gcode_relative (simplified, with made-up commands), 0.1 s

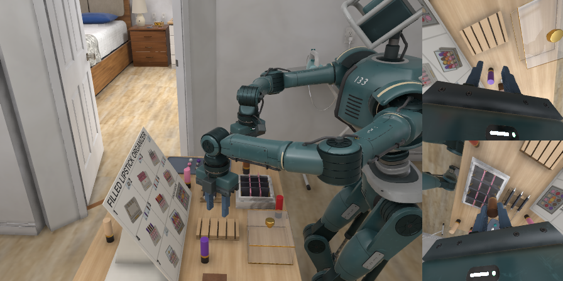R 447 69 168, 0 -1 -100, 77 64 -1, 22. L 526 312 130, -1 -1 -100, -84 54 1, 42. Base. Camera 462 1108 736, 9 -89 -44, -100 -9 -1

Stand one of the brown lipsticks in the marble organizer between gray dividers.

T1 G91 G1 X0.1 Y0.4 Z-0.4 A0.0 B0.0 C0.0 S12.8
T2 G91 G1 X8.6 Y18.5 Z-2.7 A-0.1 B-0.1 C3.3 S41.7
